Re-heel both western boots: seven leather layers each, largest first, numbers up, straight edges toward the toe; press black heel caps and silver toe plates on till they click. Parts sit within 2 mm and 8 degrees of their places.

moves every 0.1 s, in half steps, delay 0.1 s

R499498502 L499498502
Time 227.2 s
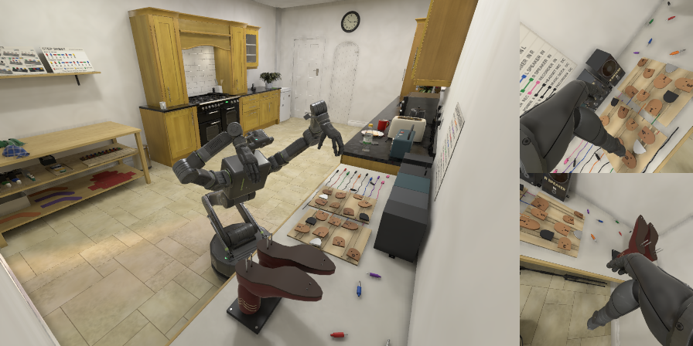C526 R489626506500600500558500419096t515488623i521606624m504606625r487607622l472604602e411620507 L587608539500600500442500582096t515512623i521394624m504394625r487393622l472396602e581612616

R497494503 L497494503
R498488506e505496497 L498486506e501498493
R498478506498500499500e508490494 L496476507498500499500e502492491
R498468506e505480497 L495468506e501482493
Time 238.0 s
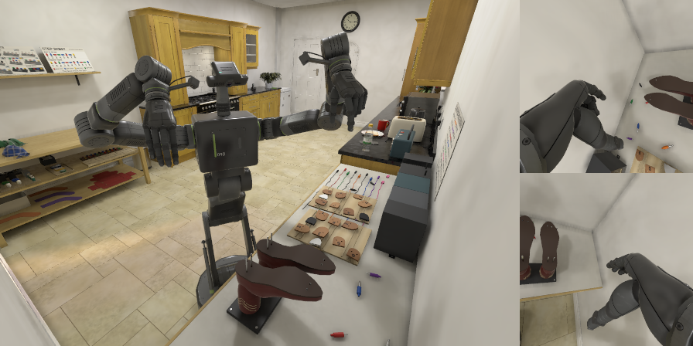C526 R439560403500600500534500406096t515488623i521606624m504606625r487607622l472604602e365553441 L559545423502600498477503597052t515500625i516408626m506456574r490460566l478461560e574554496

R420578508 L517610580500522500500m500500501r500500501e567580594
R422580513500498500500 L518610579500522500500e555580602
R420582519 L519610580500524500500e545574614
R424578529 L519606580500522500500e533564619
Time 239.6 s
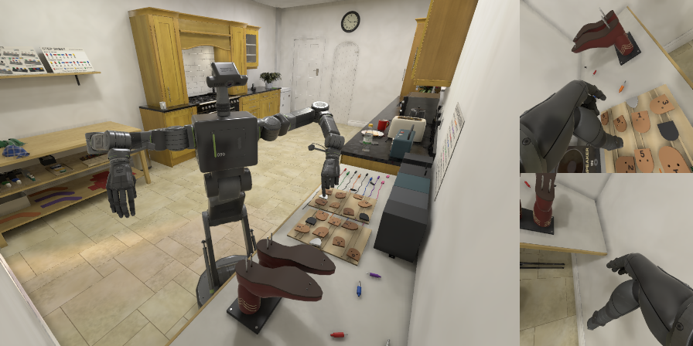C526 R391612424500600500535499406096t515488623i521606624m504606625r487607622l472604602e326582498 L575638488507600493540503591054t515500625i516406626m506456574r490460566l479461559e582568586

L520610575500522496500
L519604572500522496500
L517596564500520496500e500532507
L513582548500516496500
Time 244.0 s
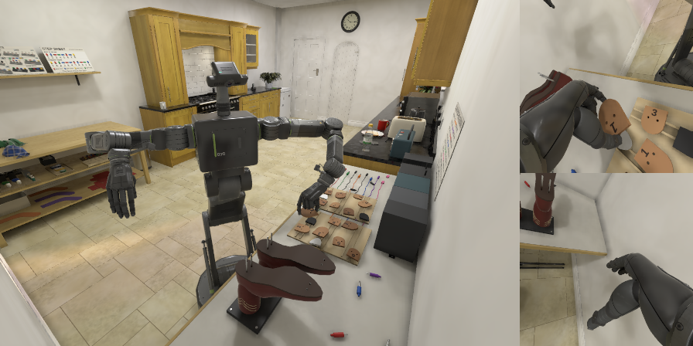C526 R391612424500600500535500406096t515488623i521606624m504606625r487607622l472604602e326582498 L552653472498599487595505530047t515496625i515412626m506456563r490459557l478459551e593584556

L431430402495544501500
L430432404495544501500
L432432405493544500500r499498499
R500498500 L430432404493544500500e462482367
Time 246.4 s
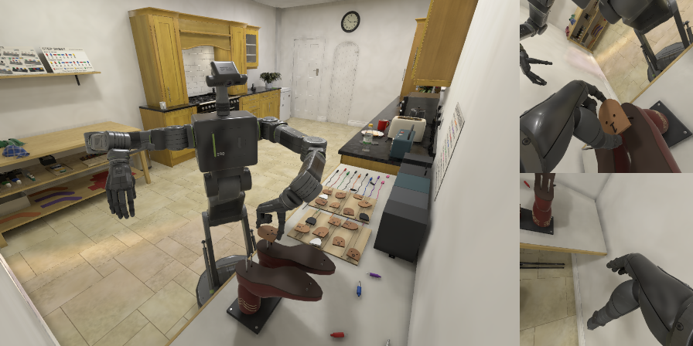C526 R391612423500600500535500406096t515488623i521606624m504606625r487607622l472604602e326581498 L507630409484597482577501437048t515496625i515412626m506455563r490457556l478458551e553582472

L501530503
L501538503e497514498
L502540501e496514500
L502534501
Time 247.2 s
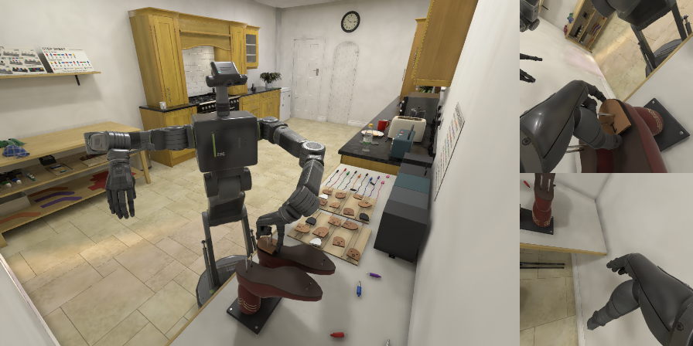C526 R391612423500600500535500406096t515488623i521606624m504606625r487607622l472604602e326582498 L507642409484597482577501437048t515496625i515412626m506455563r490457556l478458551e552588472

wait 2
L502500501t500496500i500504500
Lt501500500i500501500
Lt500501500i500499500
L502494501t500502500i500499500
L502474501t500503500i500498500
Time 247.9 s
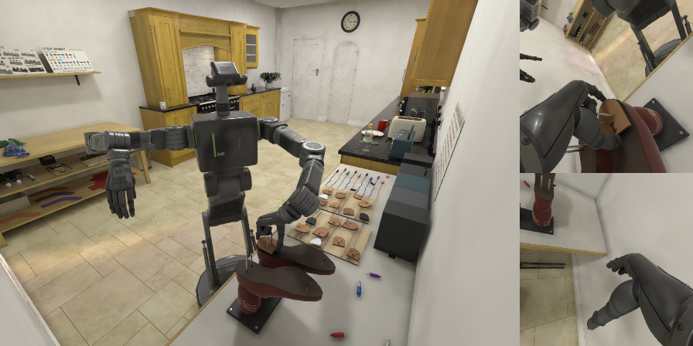C526 R391612423500600500535500406096t515488623i521606624m504606625r487607622l472604602e326582498 L507642409484597482577501437049t514497624i515410625m506455563r490457556l478458551e552588472

L502446501t500503500i500497500
L505414508502498501500t500504500i500495500m500501502r500501501l500501501e511456505
L515402518505492503500m500501506r500501502l500501504e525452513
L545428546513474506500t501502500m500502507r500502506l500501503e567472543
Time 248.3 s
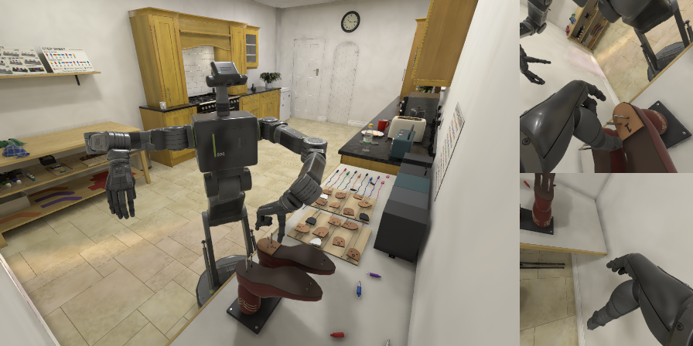C526 R391612423500600500535500406096t515488623i521606624m504606625r487607622l472604602e326582498 L507629410484597482578502438055t514501624i515406626m506456564r490458556l478459552e553583473

L574472575521458508500m500501507r500501504l501501505e603500577
L588516586524450510500m500500506r501503504l501501504e612520601
L585546587524450510500r500501505l501501504e596530603
L578564583525452508500e579532602
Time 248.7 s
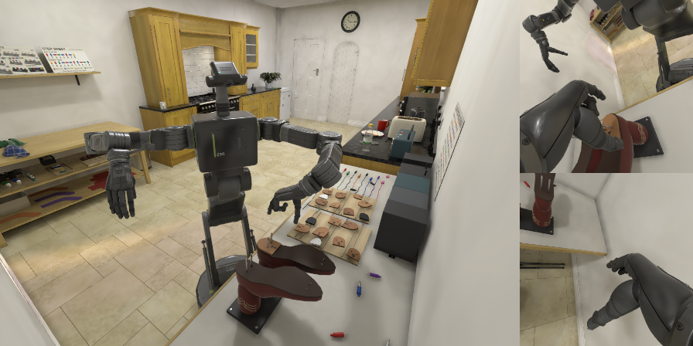C526 R391612423500600500535500406096t515488623i521606624m504606625r487607622l472604602e326582498 L522626425483598491593513465056t515502624i515405625m506457572r490460562l479461557e572580487

L577566582525454506500m500500501
L576568579526454504500l500500501
L578566580524454503500r500500501
L578568580525454501500e536512599
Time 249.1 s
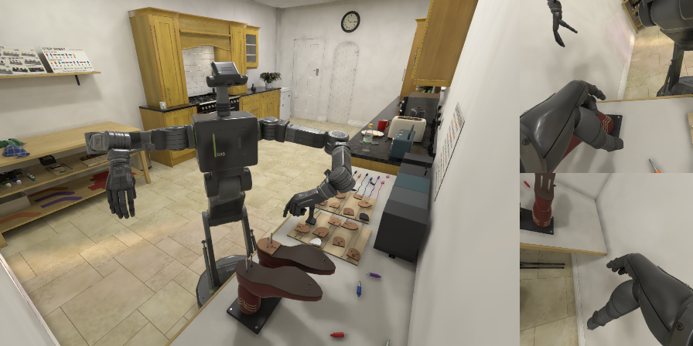C526 R391612423500600500535500406096t515488623i521606624m504606625r487607622l472604602e326582498 L538640442480598503598520501056t515502624i515405625m506457574r490460565l479461559e586587509

L579568581525454501500e528508597
L579566578524454498500e520504590
L577566577525456497500e514502581
L579568578526454495500
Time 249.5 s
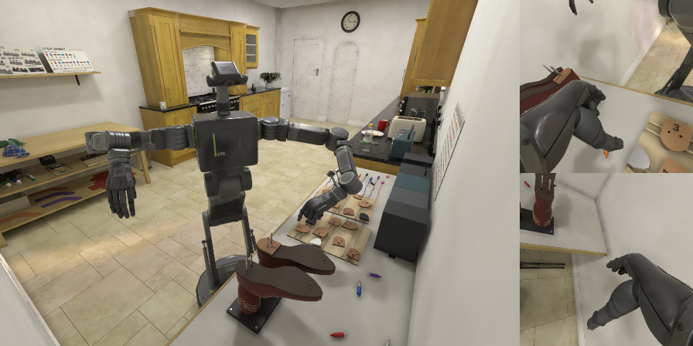C526 R391612423500600500535500406096t515488623i521606624m504606625r487607622l472604602e326582498 L554654459477597513591516537056t515502624i515405625m506457574r490460566l478461560e593589529

L575566576525456494500
L571562571523460493500
L560558562520466494500
L541552541514476497500
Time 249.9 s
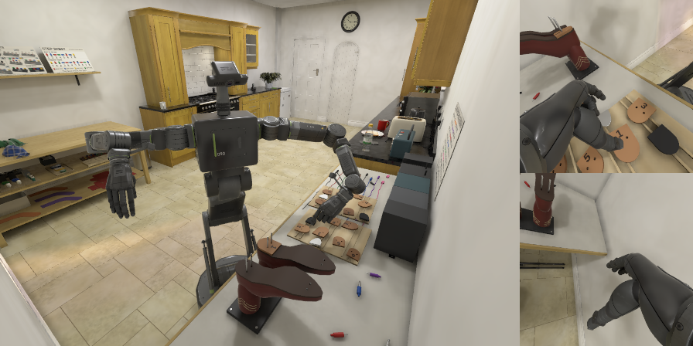C526 R391612423500600500535500406096t515488623i521606624m504606625r487607622l472604602e326581498 L569668475476594523576504565056t515502624i515405625m506457574r490460566l478461560e594589544

L524542522507486497500
L509524508
L502508501501500498500
hold
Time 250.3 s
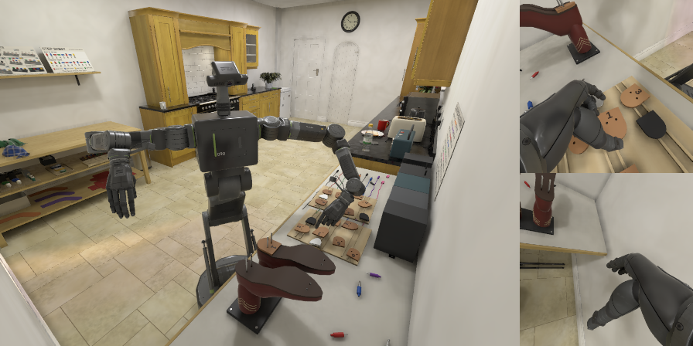C526 R391612423500600500535500406096t515488623i521606624m504606625r487607622l472604602e326581498 L574675480475594525570500572056t515502624i515405625m506457574r490460566l478461560e594591547

hold
hold
L502520497501502498500
L504540493501504498500
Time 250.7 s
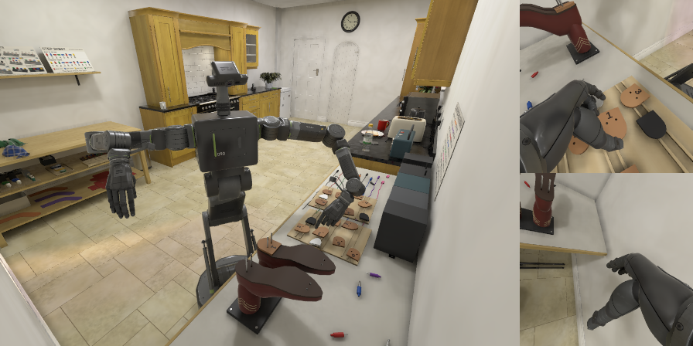C526 R391612423500600500535500406096t515488623i521606624m504606625r487607622l472604602e326581498 L574675480475594525570499571056t515502624i515405625m506457574r490460566l478461560e594591547

L504548493503504499500e497520466
L503544495e497516470
L502534497
L500524500
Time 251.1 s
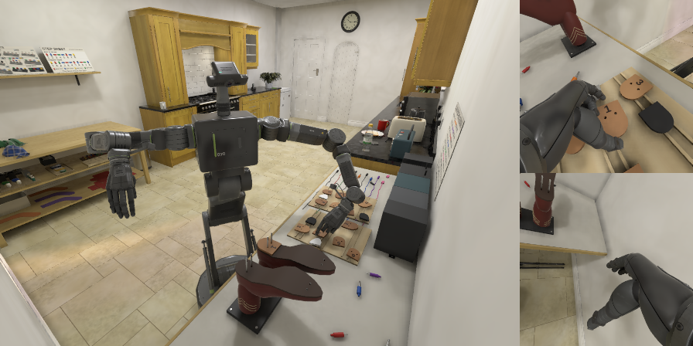C526 R391612423500600500535500406096t515488623i521606624m504606625r487607622l472604602e326582498 L574685479476593527572498570056t515502624i515405625m506457574r490460566l478461560e593594541

L500512500
hold
hold
hold
hold
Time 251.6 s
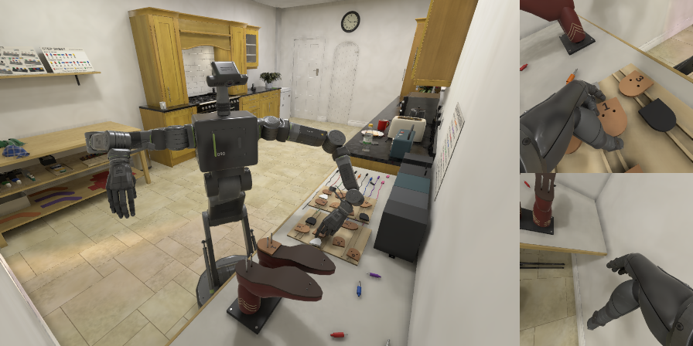C526 R391612423500600500535500406096t515488623i521606624m504606625r487607622l472604602e326582498 L574688479477593527571498570056t515502624i515405625m506457574r490460566l478461560e593596540

hold
L502500501
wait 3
L500498500500502500500t499494500i500505500
Lt499489500i500511500
Lt500491500i500507500
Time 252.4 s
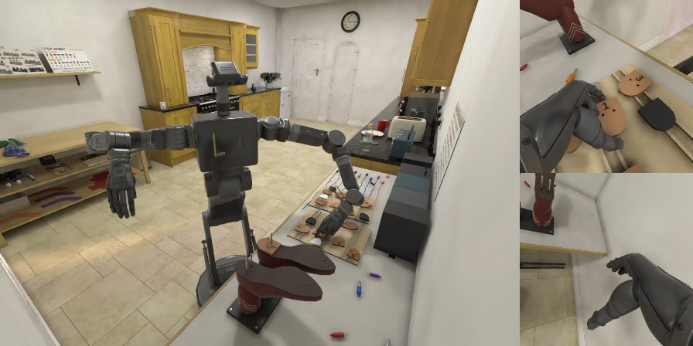C526 R391612423500600500535500406096t515488623i521606624m504606625r487607622l472604602e326582498 L575688480477593527572498570055t515501624i515406626m506457574r490460566l478461560e593596540

Lt500496500i500504500m500500499r500500499l501500499
Lt501492501i501507501m500500497r500500497l501500497
Li501508501
L499488497500498500500t500491500i501510500m500500497r500500497
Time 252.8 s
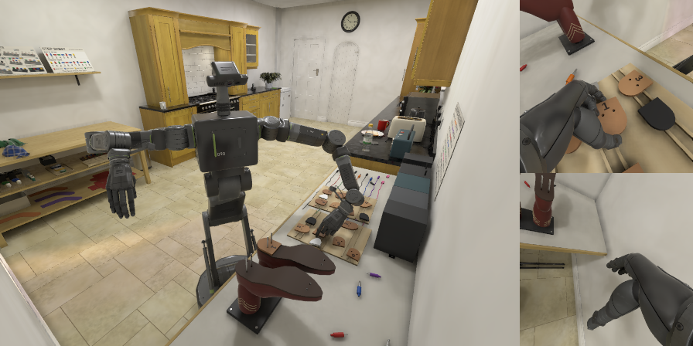C526 R391612423500600500535500406096t515488623i521606624m504606625r487607622l472604602e326582498 L575688480477593527572498569047t515496624i515410625m506457573r490460565l479461559e593596540

L496466495m500500497r500500497l501500497
L484442481499490497500i500509500m500500497
L460426457496478495500t500490500m500500497r500500497
L442418437494466494500m500500497r500499497l500500498
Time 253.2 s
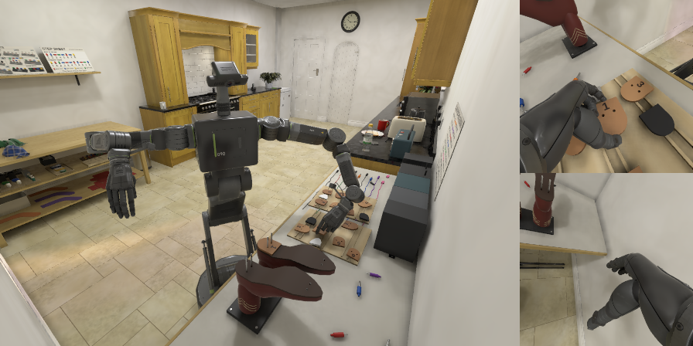C526 R391612423500600500535500406096t515488623i521606624m504606625r487607622l472604602e326582498 L573681478477594526570497572047t515496624i515412625m506457569r490460561l479461555e593593543

L431412425494460494500
L426410418494456494500m500500497r500499498l500499498
L424410417493456496500e503468483
L427412420494456499500t501491500m500499498r500499498e503466469
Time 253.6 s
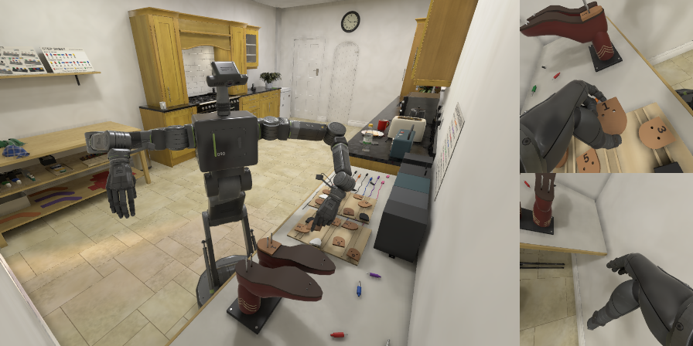C526 R391612423500600500535500406096t515488623i521606624m504606625r487607622l472604602e326582498 L560664463476596516548498588046t515496624i515411625m506457566r490460558l479460553e594587545

L430416422494456499500
L431418425496456500500m500499499l500499499
L430416422495458501500r499499499
L428412419493456503500
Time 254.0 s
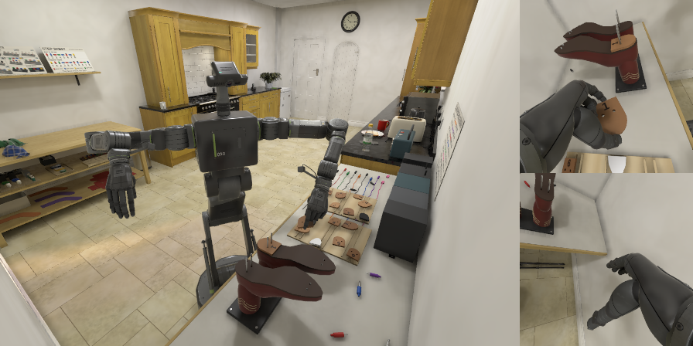C526 R391612423500600500535500406096t515488623i521606624m504606625r487607622l472604602e326582498 L545646446475597504519501598047t515495624i515411625m506456564r490459557l479459552e594581537

L428412419495454504500
L428418419494452506500
L420430412493450508500
L418452408494450510500e438484371
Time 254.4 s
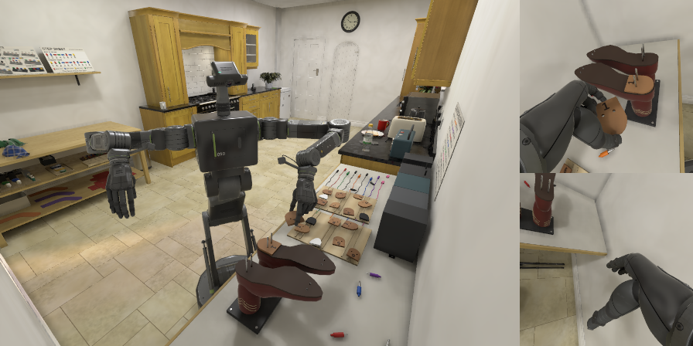C526 R391612423500600500535500406096t515488623i521606624m504606625r487607622l472604602e326582498 L529628429473596492487505599047t515495624i515411625m506455563r490458556l478459551e590576517

L412474402494448513500e419490364
L410490398494446513500e402502365
L407500399493444515500e389512374
L409504403492446516500e376516387
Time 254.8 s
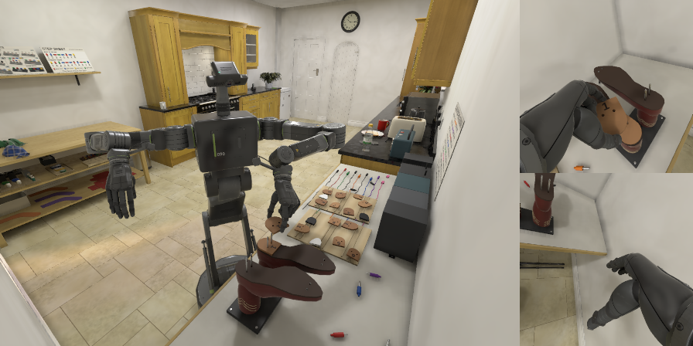C526 R391612423500600500535500406096t515488623i521606624m504606625r487607622l472604602e326581498 L508621405472593476447506585047t515495624i515411625m506455563r490458556l478459551e568575484

L417508410494450517500e379518410
L434518427495460516500
L462532458497476510500
L489540484499490506500
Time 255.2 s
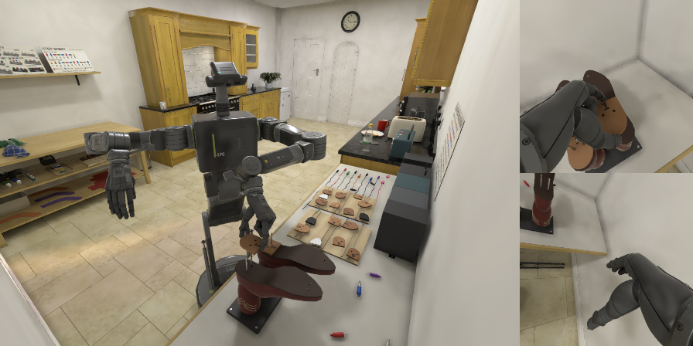C526 R390612423500600500535500406096t515488623i521606624m504606625r487607622l472604602e326582498 L493623388471589464424502565047t515495624i515411625m506455563r490458556l478459551e550578471

L504526498
hold
L502500504
hold
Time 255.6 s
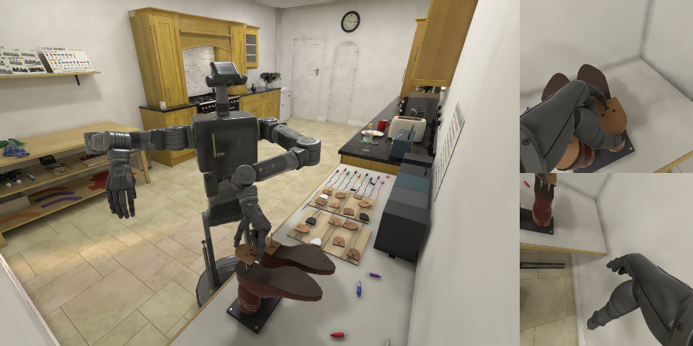C526 R391612423500600500535500406096t515488623i521606624m504606625r487607622l472604602e326582498 L491628386471588462421500562047t515495624i515411625m506455563r490458556l478459551e547581469

hold
hold
hold
L505498503
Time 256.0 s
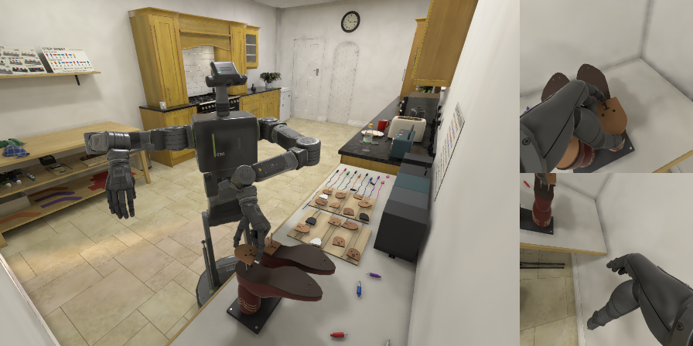C526 R390612423500600500535500406096t515488623i521606624m504606625r487607622l472604602e326582498 L491628386471588462422500562047t515495624i515411625m506455563r490458556l478459551e547582469

hold
L502498504
hold
hold
L502500501501498498500
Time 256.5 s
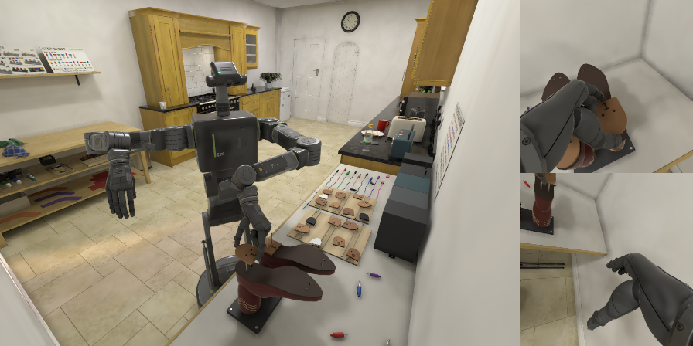C526 R391612423500600500535500406096t515488623i521606624m504606625r487607622l472604602e326582498 L491628386471588462421500562047t515495624i515411625m506455563r490458556l478459551e547582469

L502504501
L502508501
L502514501498500499500
L502524501
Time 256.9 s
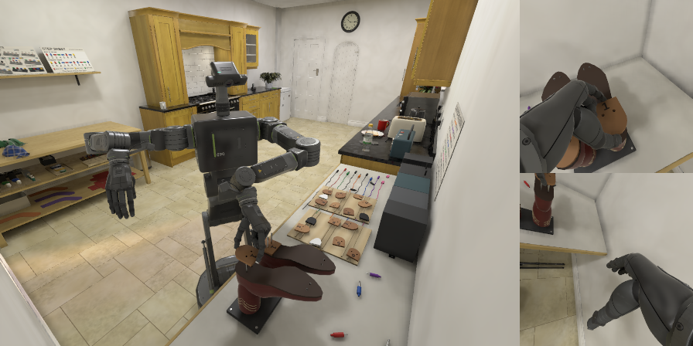C526 R391612423500600500535500406096t515488623i521606624m504606625r487607622l472604602e326582498 L491630386472588462421501561047t515495624i515411625m506455563r490458556l478459551e547582469

L501532503e497514501
L502538504e497518501
L503540502e496518500
L502538501
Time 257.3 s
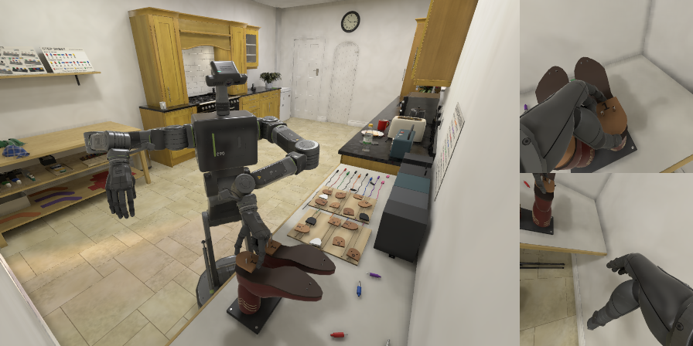C526 R391612423500600500535500406096t515488623i521606624m504606625r487607622l472604602e326581498 L491639386472588462421501561047t515496624i515411625m506455563r490458556l478459551e546586469

L501524503
L501514503
hold
L502498501
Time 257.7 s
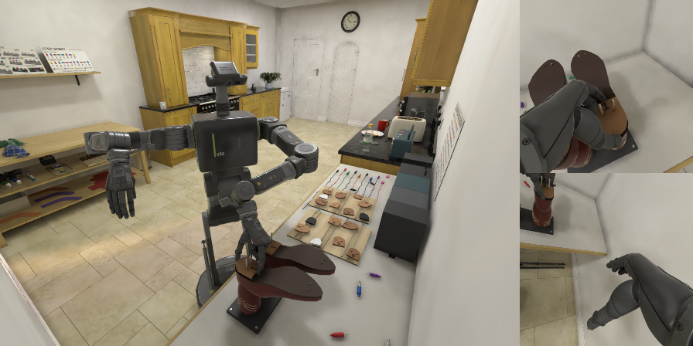C526 R391612423500600500535500406096t515488623i521606624m504606625r487607622l472604602e326581498 L491642386472588462421502561047t515496624i515411625m506455563r490458556l478459551e546589469

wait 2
Lt500495500i500504500r500499500
L502500501t500501500i501500500r500500499
Li500499500r500501500
L502494501t500501500i500498500r500501500
L502470501t500502500i500497500
L503442502t500503500i500497500r500499500
L509412508500504500500t500505500i500495500m500501504r500501502l500500502e514448504
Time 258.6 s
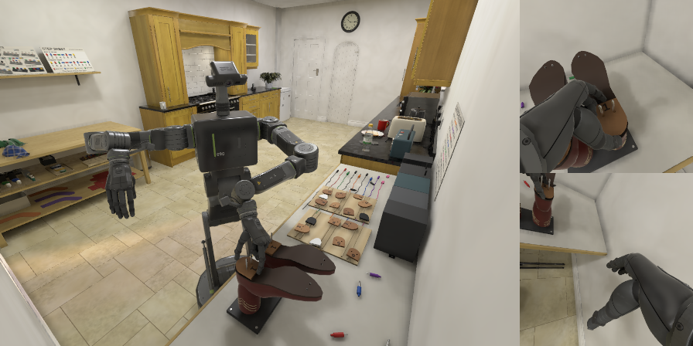C526 R391612423500600500535500406096t515488623i521606624m504606625r487607622l472604602e326581498 L491640386472588462421502561050t515498624i515409625m506455563r490459556l478459551e546588469

L520398517499508495500m500500506r500500504l500501503e530440511
L554422542495520485500t500502500m500500506r500501504l501503504e565450535
L588460570495534478500m500500506r500500503l501502505e607466567
L607482586492540474500m500501505r500501506l500500503e623472594
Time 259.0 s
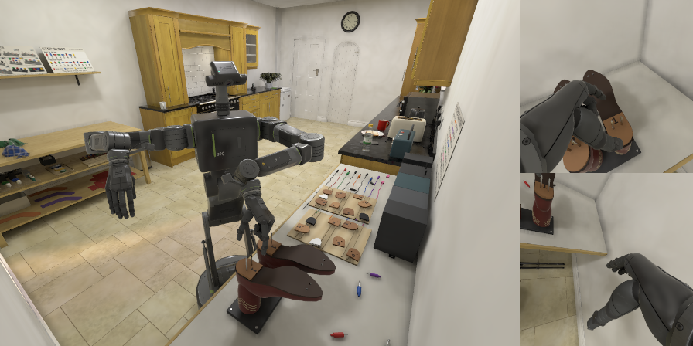C526 R390612423500600500535500406096t515488623i521606624m504606625r487607622l472604602e326581498 L496623390474589462426506567057t515502624i515404625m506456569r490459560l478460554e553577473

L610490588492540474500r500500505l500500503
L605500589497538475500m500500502r500500504
L601502587497538475500e590494625
L597520587498536476500l500500501e577498631
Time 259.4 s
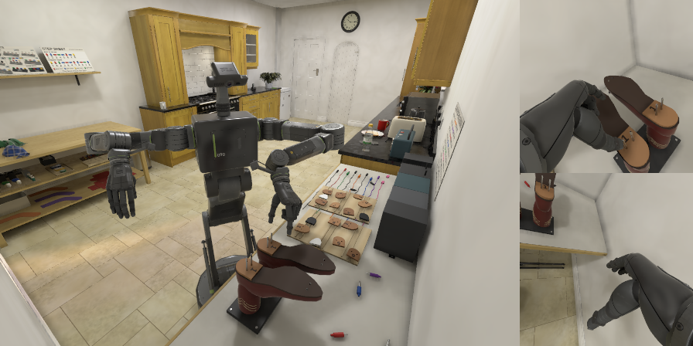C526 R391612423500600500535500406096t515488623i521606624m504606625r487607622l472604602e326582498 L519620408480591464450522584057t515502624i515404625m506457573r490460565l478461558e578574494

L599530588497536477500e565508640
L598536590499534478500e552516646
L597536591499532478500e536510646
L592538591501530479500
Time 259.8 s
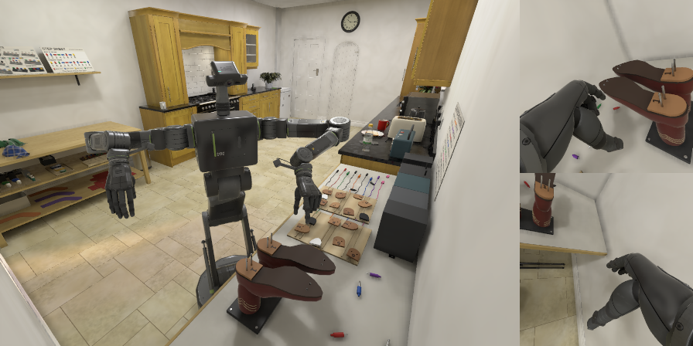C526 R391612423500600500535500406096t515488623i521606624m504606625r487607622l472604602e326581498 L539626426488594467478530593057t515502624i515404625m506456574r490460566l478461559e592575524

L591534593503530480500
L583536590501526482500
L579534590501524482500
L570532585503522483500
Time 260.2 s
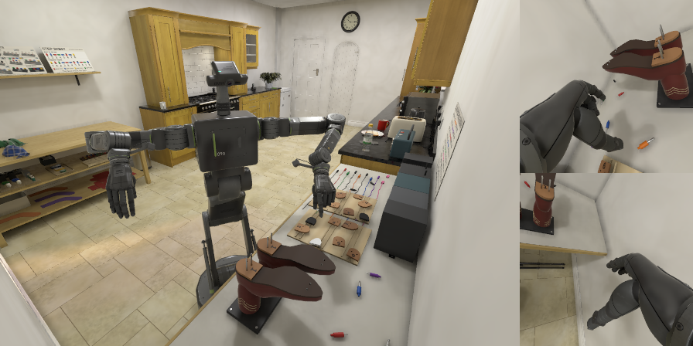C526 R391612423500600500535500406096t515488623i521606624m504606625r487607622l472604602e326581498 L558634446495595469502531595057t515502624i515404625m506456574r490460566l478461559e594578553

L567530583504522486500
L565530582504520486500
L565532586504520486500
L563532590505520484500
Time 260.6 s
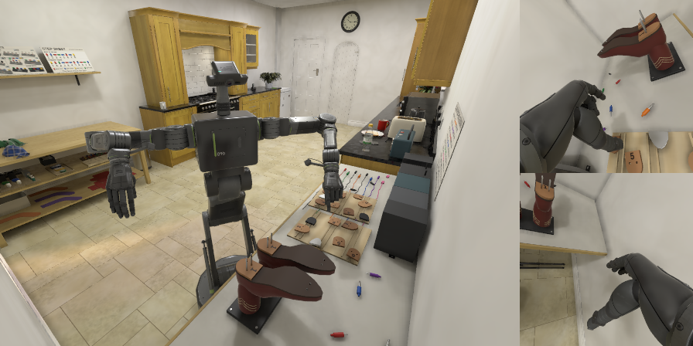C526 R391612424500600500535500406096t515488623i521606624m504606625r487607622l472604602e326581498 L574641467501596471521528594057t515502624i515404625m506456574r490460566l478461559e586583579

L564534599505520484500
L565536605505518484500e447532575
L565536609505518484500
L560536609507516485500
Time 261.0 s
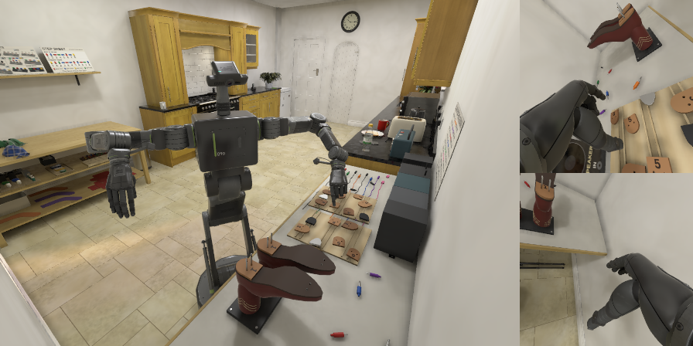C526 R391612424500600500535500406096t515488623i521606624m504606625r487607622l472604602e326581498 L588648488508596473536522591057t515502624i515404625m506456574r490460566l478461559e575588596

L558536613507514485500
L557538614507514485500
L553536617506512487500
L551536616507510488500
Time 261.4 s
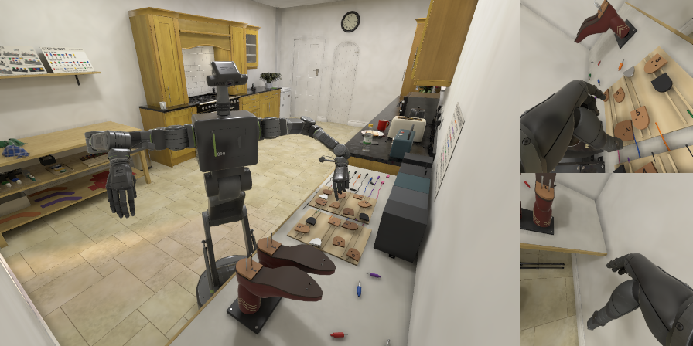C526 R391612424500600500535500406096t515488623i521606624m504606625r487607622l472604602e326581498 L599655510515596475546516588057t515502624i515404625m506456574r490460566l478461559e567593604

L550536617507508488500
L549536616507506488500
L548536621507504488500
L545534614506504490500
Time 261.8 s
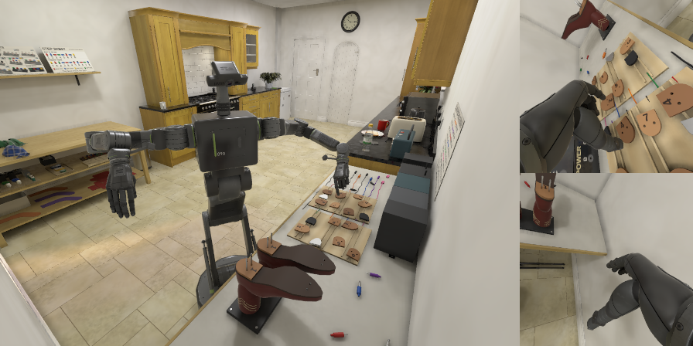C526 R391612424500600500535500406096t515488623i521606624m504606625r487607622l472604602e326581498 L610663535522595477552508585057t515502624i515404625m506456574r490460566l478461559e558596610

L543534610506502490500
L537532597505500491500
L527534568504500493500
L515534537
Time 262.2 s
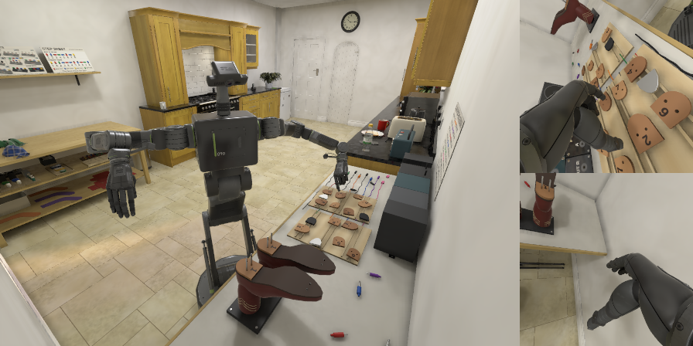C526 R391612424500600500535500406096t515488623i521606624m504606625r487607622l472604602e326581498 L619670559528594480553502585057t515502624i515404625m506456574r490460566l478461559e554600611

L507524516
hold
hold
hold
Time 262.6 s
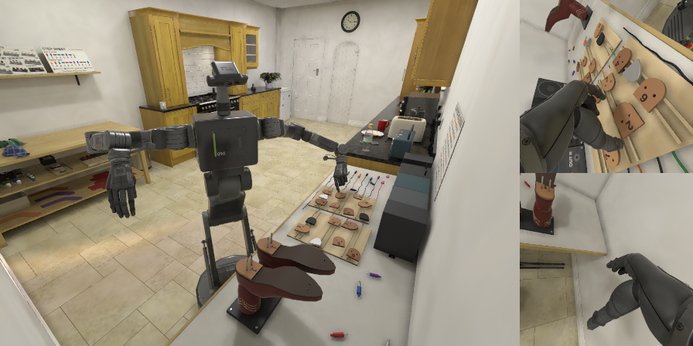C526 R391612424500600500535500406096t515488623i521606624m504606625r487607622l472604602e326581498 L621675564529594480554501584057t515502624i515404625m506456574r490460566l478461559e555602610

hold
hold
L499498495
hold
hold
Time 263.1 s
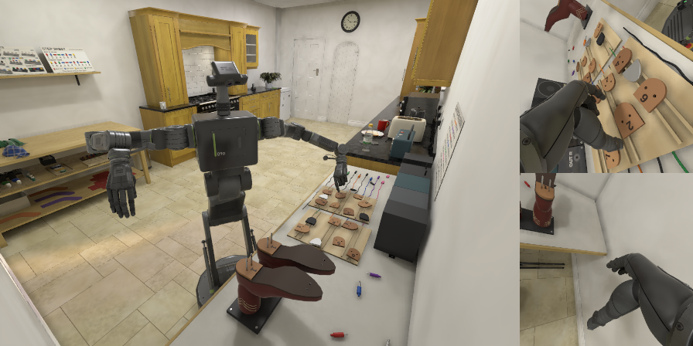C526 R391612424500600500535500406096t515488623i521606624m504606625r487607622l472604602e326581498 L621675564529594481554501584057t515502624i515404625m506456574r490460566l478461559e555602610

L499498497
hold
hold
L501518498
L502540497
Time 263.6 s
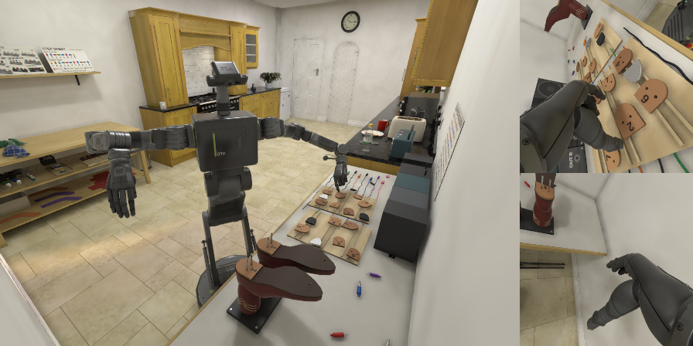C526 R391612424500600500535500406096t515488623i521606624m504606625r487607622l472604602e326581498 L620675564529594481553501584057t515502624i515404625m506456574r490460566l478461559e554602610

L502548497498498499500
L502544497
L501536498
L501524498
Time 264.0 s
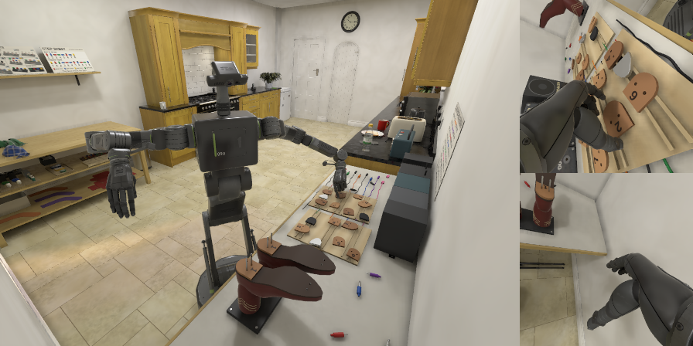C526 R391612424500600500535500406096t515488623i521606624m504606625r487607622l472604602e326581498 L621685563530593480553501585057t515502624i515404625m506456574r490460566l478461559e555608608

L498512499
hold
hold
hold
Lt500494500i500506500
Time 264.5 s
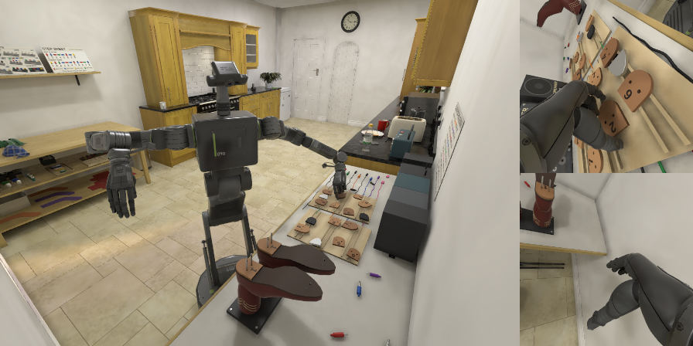C526 R391612424500600500535500406096t515488623i521606624m504606625r487607622l472604602e326581498 L621688563530593480553501585057t515502624i515404625m506456574r490460566l478461559e556610606

Lt500488500i500511500
Lt500487500i500512500
Lt500497500i500502500l501500500
Lt500495500i500505500m500500499r500500498l501500499
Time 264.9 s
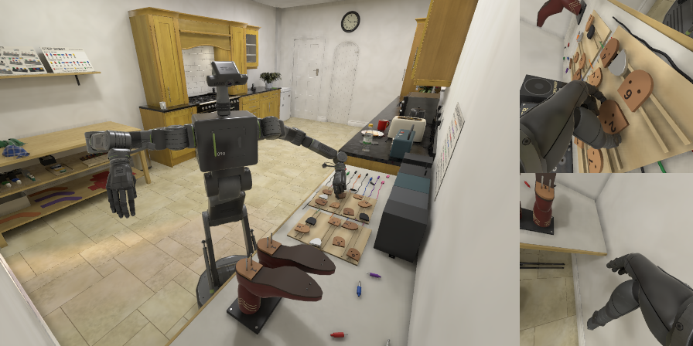C526 R391612424500600500535500406096t515488623i521606624m504606625r487607622l472604602e326581498 L621688563530593480553501585045t515494624i515412625m506456574r490460566l478461559e556610606

Lt500492500i500508500m500500497r500500497l501500497
L499486495
L496466491502502501500t501490500i501510500m500500497r500500497l501500497
L482452472504508500500m500500497r500500497l501499498
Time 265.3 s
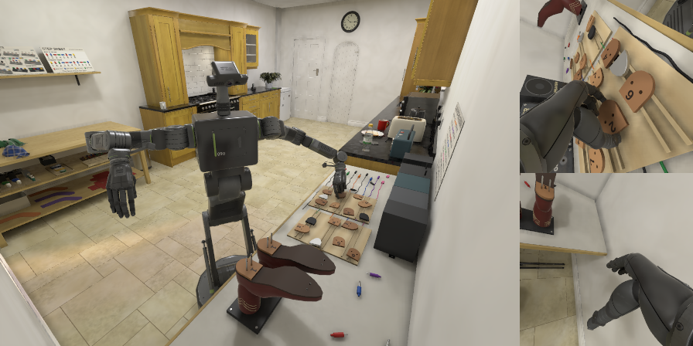C526 R391612424500600500535500406096t515488623i521606624m504606625r487607622l472604602e326581498 L621686563530594480553501585044t515494624i515413625m506456571r490460563l479461557e556609607

L458448442506518501500m500500497l501499498
L440450414506526501500t500490500m500500497r500500497l500500498
L429450398508530502500
L424452393510532503500m500500497r500499497l500500498
